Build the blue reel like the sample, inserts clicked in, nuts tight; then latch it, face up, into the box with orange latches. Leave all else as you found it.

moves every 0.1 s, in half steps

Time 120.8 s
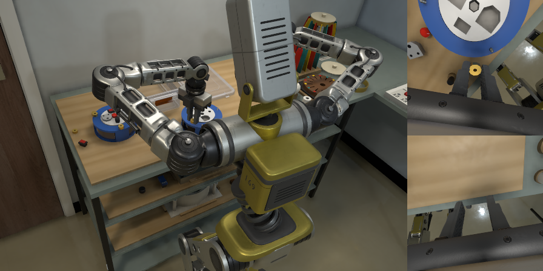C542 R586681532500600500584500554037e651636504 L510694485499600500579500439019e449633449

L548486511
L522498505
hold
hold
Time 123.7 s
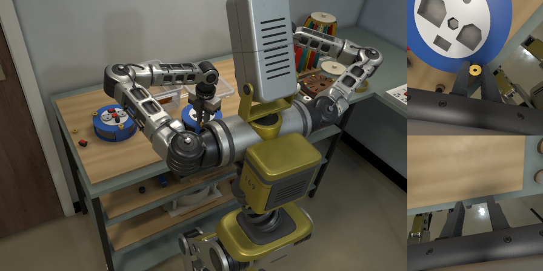C542 R586681532500600500584500554037e651636504 L517700487500600500580500440018e453637454

L500502500500528500500
L500502500500558500500
L500502500498584499500
L500502500498602499500e499512502
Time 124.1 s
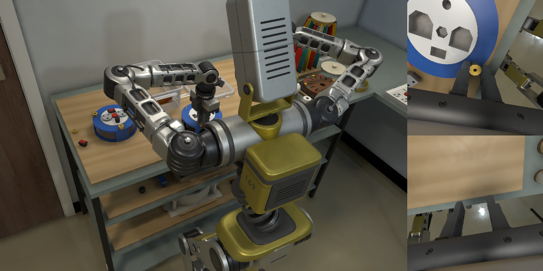C542 R586681532500600500584500554037e651636504 L517700487500600500553500415018e452638455

L500502500500612500500
L500502500500614500500
L500502500500612500500
L500502500500612500500e497510500
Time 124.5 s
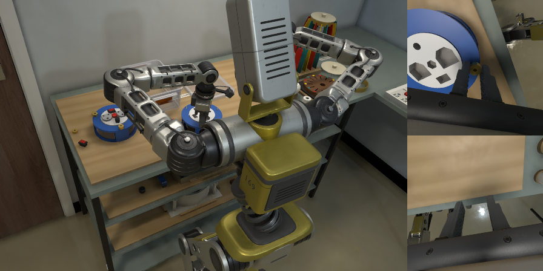C542 R586681532500600500584500554037e651636504 L517700487500600500473500404018e452641455

L500502500500612500500
L500502500500612500500
L500502500500612500500e497510500
L500502500500612500500
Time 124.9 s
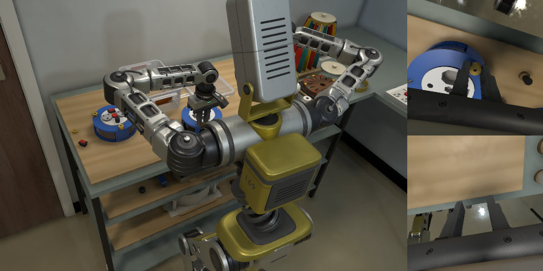C542 R586681532500600500584500554037e651635504 L517700487500600500411500454018e452643455

L500502500500612500500
L500502500500612500500e502506501
L500502500500612500500
L500502500500610500500
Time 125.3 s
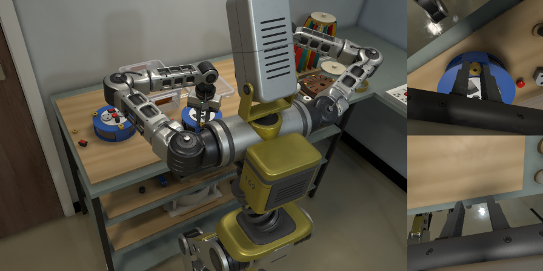C542 R586681532500600500584500554037e651636504 L517700487500600500406500534018e452645455

L500502500500594500500
L500502500500572500500
L500502500500542500500
hold
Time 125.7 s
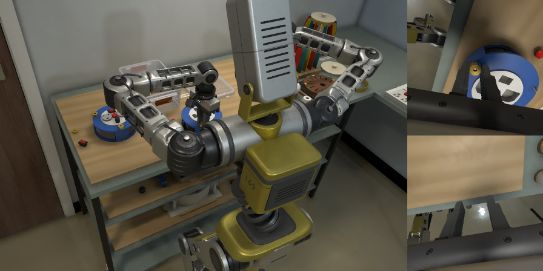C542 R586681532500600500584500554037e651636504 L517700487500600500437500577018e452647455

hold
hold
L500502500500498500510
L500502500500498500508
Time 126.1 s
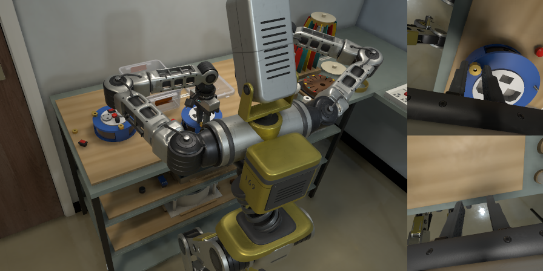C542 R586681532500600500584500554037e651636504 L517701487500600500437500578028e452647455

hold
hold
L500500500500484500500
L500500500500458500500e498492499
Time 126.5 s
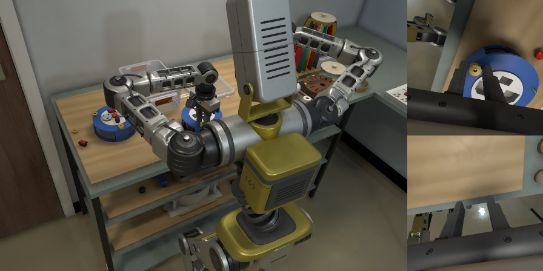C542 R586681532500600500584500554037e651636504 L517701487500600500431500572026e452647455

L500500500500428500500
L502500501500402500500
L500500500498388499500e501490498
L500500500500384500500
